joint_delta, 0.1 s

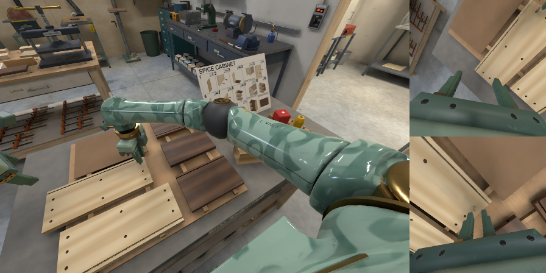R joints 81 2 -84 54 108 -104 26, 560 -12 935, 0 0 -100, 85 -53 0, 18. L joints 90 50 -80 104 101 -100 18, 549 252 1063, 38 0 -93, -85 -41 -34, 70. Torso joints 364. Base. Head -30 45. Camera 127 -39 1403, 61 -35 -71, -50 -87 0

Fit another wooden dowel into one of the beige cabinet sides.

R503591507599518478506500 B500500500 E501500
